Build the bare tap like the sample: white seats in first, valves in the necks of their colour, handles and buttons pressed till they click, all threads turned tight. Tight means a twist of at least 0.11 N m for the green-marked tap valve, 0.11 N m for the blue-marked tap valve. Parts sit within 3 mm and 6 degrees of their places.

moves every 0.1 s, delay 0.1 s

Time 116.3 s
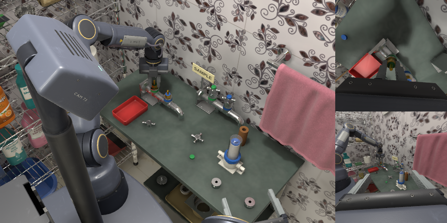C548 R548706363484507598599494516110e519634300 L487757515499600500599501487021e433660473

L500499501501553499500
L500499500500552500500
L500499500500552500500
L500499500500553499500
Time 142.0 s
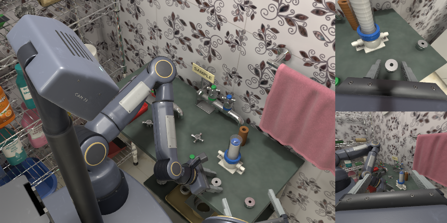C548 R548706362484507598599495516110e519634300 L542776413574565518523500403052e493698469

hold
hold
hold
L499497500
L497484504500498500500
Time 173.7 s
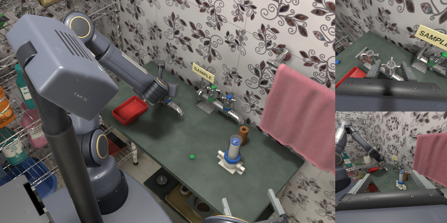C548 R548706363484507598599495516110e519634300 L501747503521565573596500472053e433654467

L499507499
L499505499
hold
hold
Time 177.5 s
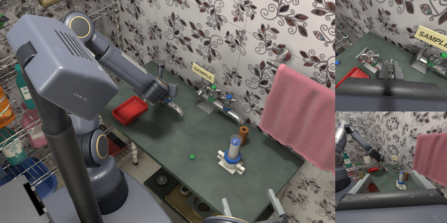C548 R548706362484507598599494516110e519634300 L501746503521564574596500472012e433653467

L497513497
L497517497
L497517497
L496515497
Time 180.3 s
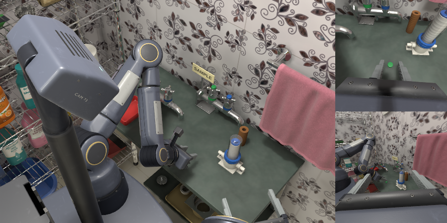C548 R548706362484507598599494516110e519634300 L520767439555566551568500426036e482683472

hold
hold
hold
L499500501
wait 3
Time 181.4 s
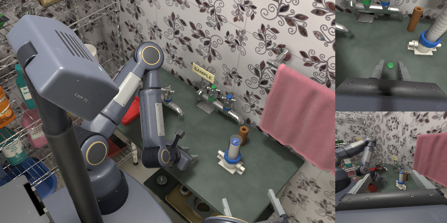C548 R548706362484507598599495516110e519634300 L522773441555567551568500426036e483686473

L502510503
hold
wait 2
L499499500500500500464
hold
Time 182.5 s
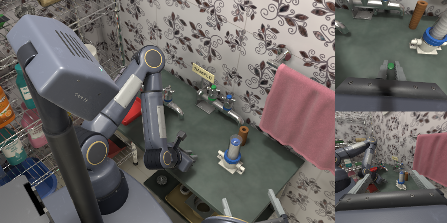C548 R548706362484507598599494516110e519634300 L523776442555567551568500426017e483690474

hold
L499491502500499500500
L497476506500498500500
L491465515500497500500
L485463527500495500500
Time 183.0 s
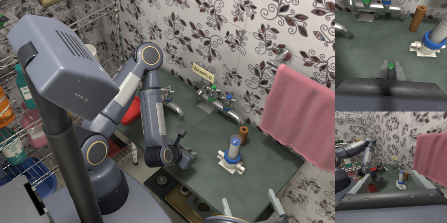C548 R548706362484507598599495516110e519634300 L522771443554567552569500427017e480685474

L481465538500493499500
L479470542500493499500
L477473545500493500500
L476475546500493500500
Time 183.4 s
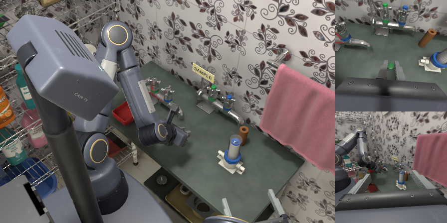C548 R548706362484507598598494516110e519634300 L515757458550566556575500434017e456664474

L476476547501494500500
L476477546501494500500
L476477547500493500500
L476477546500493500500
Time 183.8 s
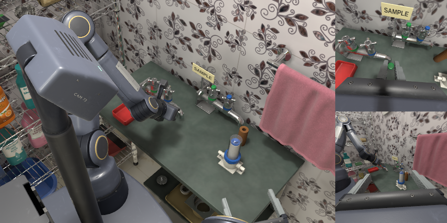C548 R548706362484507598598494516110e519634300 L505747479544566561581500441017e432648462

L477478545500493500500
L476480547500493500500
L476485548500493500500
L476493547500493500500
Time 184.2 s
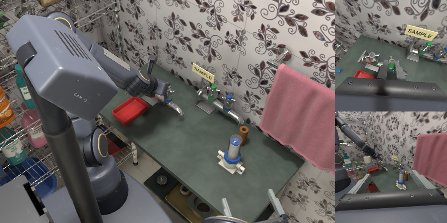C548 R548706362484507598599494516110e519634300 L495737500537566565587500451017e424640448

L480503539501494500500
L489516520501496500500e496515522
L496518507500497500500
L498509501
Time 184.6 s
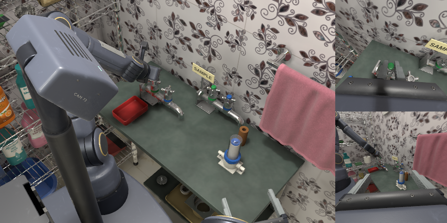C548 R548706362484507598599494516110e519634300 L488739516531566568591501458017e422642452

L499501499
hold
L500500499
L500502499
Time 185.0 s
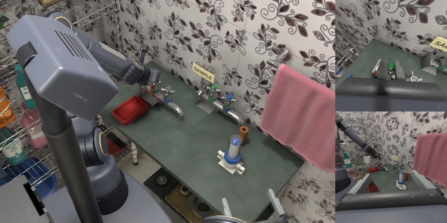C548 R548706362484507598599494516110e519634300 L487741516530567568591500459017e422644454

L500506499
L499509499
L499509499
L500506499
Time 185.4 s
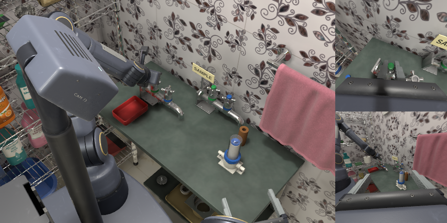C548 R548706363484507598599494516110e519634300 L487744516530567568591500459017e422646457

L500503499
hold
hold
L499503499
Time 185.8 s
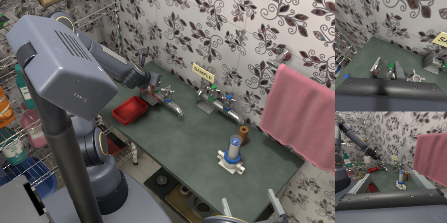C548 R548706362484507598599494516110e519634300 L488746516530566568591500459017e422647458

L499506498
L498510498
L498512497
L498513497
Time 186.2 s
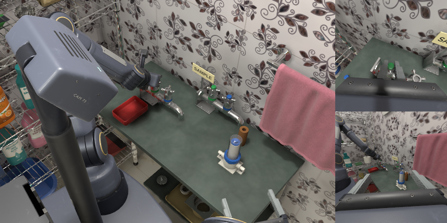C548 R548706362484507598599494516110e519634300 L488746516531564570591501459017e421648460

L498511498
L499505499
L499500500
L499498500
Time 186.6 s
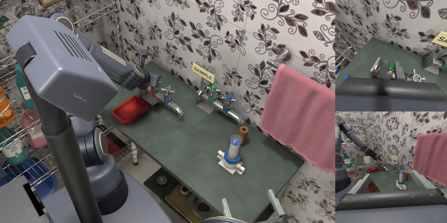C548 R548706362484507598599495516110e519634300 L488746516531565569591500459017e421648459

hold
hold
hold
L499498500501500500519
hold
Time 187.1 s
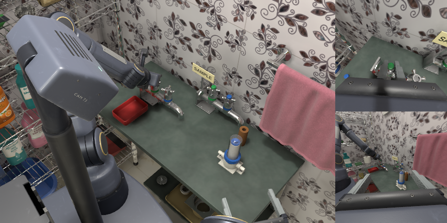C548 R548706363484507598599494516110e519634300 L488746516530567568591500459017e422647458

hold
hold
hold
hold
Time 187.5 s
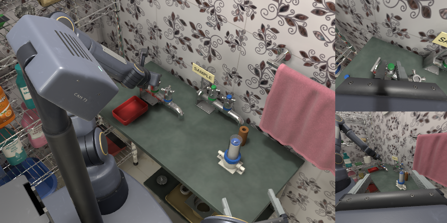C548 R548706363484507598599494516110e519634300 L487745516530566569591501459036e422647458

L495496500500499500500
L486488502500497500500
L472489504500495499500
L458500507501492499500
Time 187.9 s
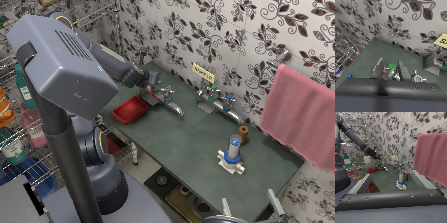C548 R548706363484507598599494516110e519634300 L485743517529566569592501461036e421645455

L451512509501490500500
L449517510501489500500
L450520509501489500500
L453522509501490500500
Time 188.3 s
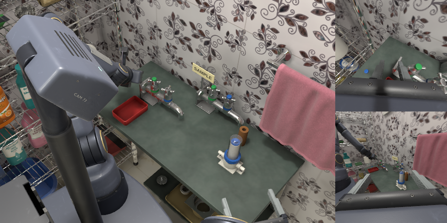C548 R548706363484507598598494516110e519634300 L465747521520565573597500474036e416645453

L456527508502490500500
L462532507502490500500
L471534505501490500500
L485529502501492500500
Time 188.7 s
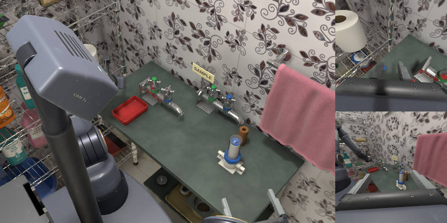C548 R548706362484507598598494516110e519634300 L447758525509564577599500489036e408653460

L496519500501496500500
L500508499
hold
hold
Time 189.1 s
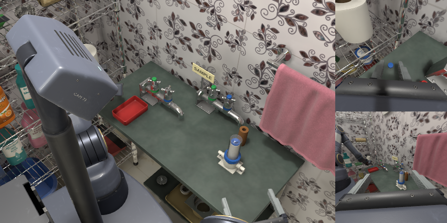C548 R548706363484507598599494516110e519634300 L443768526503563578600500496036e406662467

L499499499
L499501500
L500508504
L500516508
L500519509
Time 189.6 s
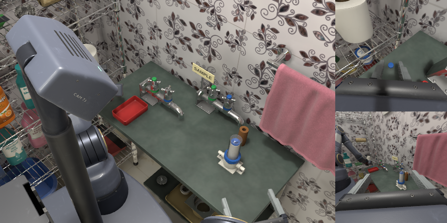C548 R548706362484507598599494516110e519634300 L443769526503563578600500496036e405664468

L500517507
L500509503
L500502501
hold
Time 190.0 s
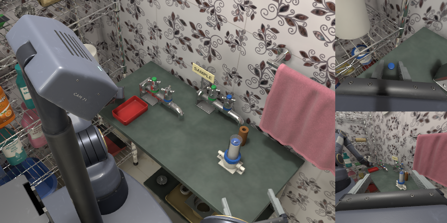C548 R548706363484507598599494516110e519634300 L443776530503563578600500496036e404671472

L500499499
hold
hold
L500499499
hold
hold
L500499499500500500464
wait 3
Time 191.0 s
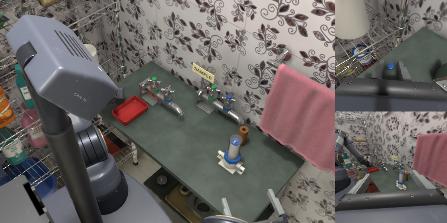C548 R548706363484507598599494516110e519634300 L443776530503563578600500496025e404671472

hold
hold
L500490499
L502475498500502500500
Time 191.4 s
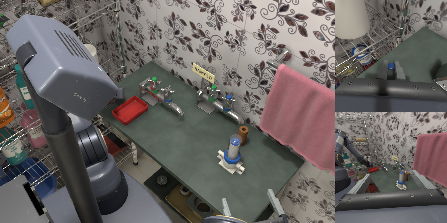C548 R548706363484507598599494516110e519634300 L443775530503563578600500496017e405669471

L508463495500505500500
L517456492500508500500
L527456487500510500500
L536460483500511500500
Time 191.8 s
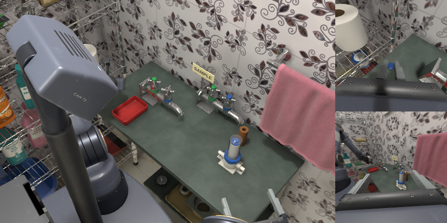C548 R548706363484507598599494516110e519634300 L449759527510563577599500487017e408657463

L541467481500510500500
L545469480500510500500
L545474479500511500500
L546477479500511499500
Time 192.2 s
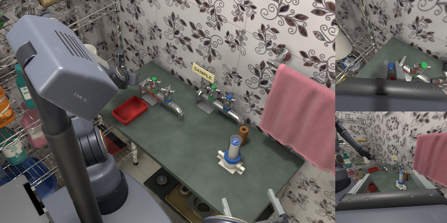C548 R548706363484507598599494516110e519634300 L469744517523563574595501470017e417643450

L547478478500511499500
L548479477500510500500
L548485477500510500500
L548493478500510500500
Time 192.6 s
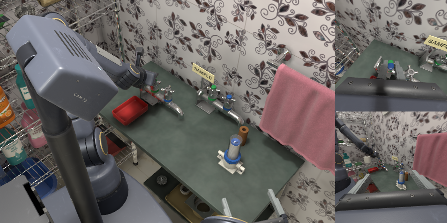C548 R548706362484507598599494516110e519634300 L490736507534563570590501456017e422640447

L539504482500510500500e507512523
L521517490500508499500
L507518496500505499500
L501509498
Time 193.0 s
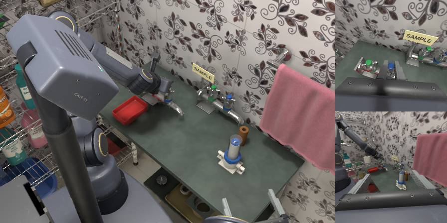C548 R548706363484507598599494516110e519634300 L501740502542563565584500446017e424644455

hold
hold
hold
hold
L499504500
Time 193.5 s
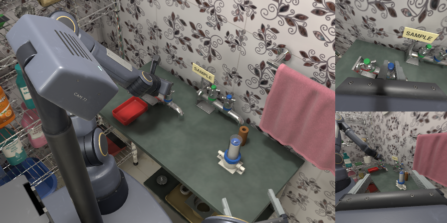C548 R548706363484507598599494516110e519634300 L501741502542563565584500445017e424646458

L500508500
L500509500
L499509499
hold
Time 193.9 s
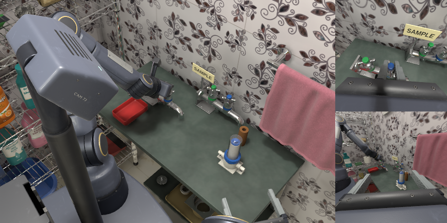C548 R548706363484507598599494516110e519634300 L501744502542563565584500445017e424649461

hold
hold
L499503499
L499506499
L498509498
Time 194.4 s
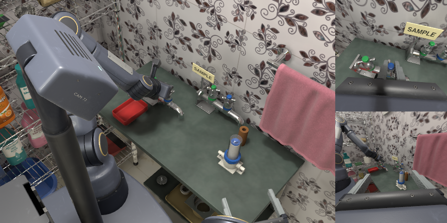C548 R548706362484507598599494516110e519634300 L501745502543562565584500445017e424650463

L498512497
hold
L499510498
L499505499
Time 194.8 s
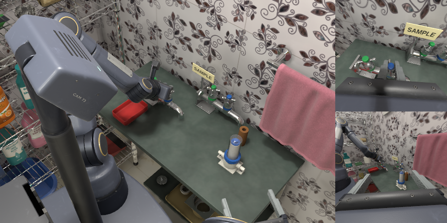C548 R548706362484507598598494516110e519634300 L501746502543560567584501445017e424651464

L500499499
L500498499
hold
hold
